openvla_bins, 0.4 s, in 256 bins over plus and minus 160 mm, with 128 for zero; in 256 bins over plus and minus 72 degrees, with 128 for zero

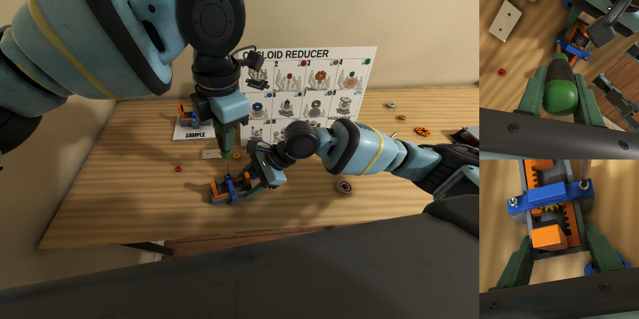R 18 77 486, -59 60 55, -29 -79 55, 56. L -34 -46 349, -1 58 81, 52 70 -49, 29. Base. Camera 466, 0 -57 -82

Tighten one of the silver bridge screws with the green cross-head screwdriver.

128 128 128 128 128 128 106 128 125 125 128 95 81 0 128 128 128
